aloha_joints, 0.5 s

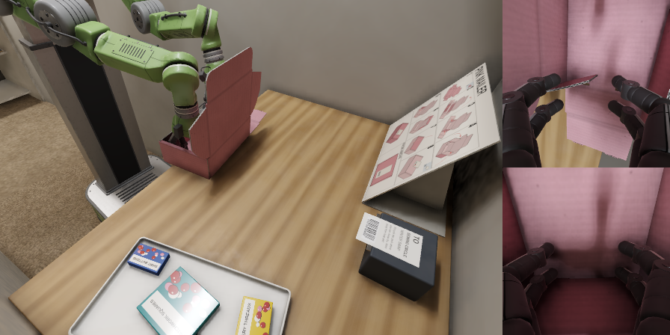R joints -19 33 28 21 30 -99 36, 605 -19 818, 0 0 -100, 97 22 0, 77, tips 19 -46 147, 18 47 147, -18 46 147, -18 -47 147. L joints -3 -18 62 60 32 -98 48, 568 163 883, 36 -5 -93, -90 -26 -34, 61, tips 18 38 147, 18 -39 147, -18 -38 147, -18 38 147. Torso joints 751. Base. Camera 1096 -363 1318, -46 57 -68, 76 64 3
[-0.053, -0.310, 1.076, 1.040, 0.560, -1.719, 0.835, 0.49, 0.018, 0.038, 0.147, 0.018, -0.039, 0.147, -0.018, -0.038, 0.147, -0.018, 0.038, 0.147, -0.328, 0.576, 0.488, 0.372, 0.526, -1.723, 0.628, 0.61, 0.019, -0.046, 0.147, 0.018, 0.047, 0.147, -0.018, 0.046, 0.147, -0.018, -0.047, 0.147, 0.751, 0.000, 0.000, 0.000]

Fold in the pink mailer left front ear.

[0.074, -0.509, 1.247, 1.153, 0.724, -2.110, 0.881, 0.48, 0.018, 0.038, 0.147, 0.018, -0.038, 0.147, -0.018, -0.038, 0.147, -0.018, 0.038, 0.147, -0.326, 0.586, 0.459, 0.368, 0.518, -1.696, 0.617, 0.60, 0.019, -0.046, 0.147, 0.018, 0.047, 0.147, -0.018, 0.046, 0.147, -0.018, -0.040, 0.148, 0.750, 0.000, 0.000, 0.000]
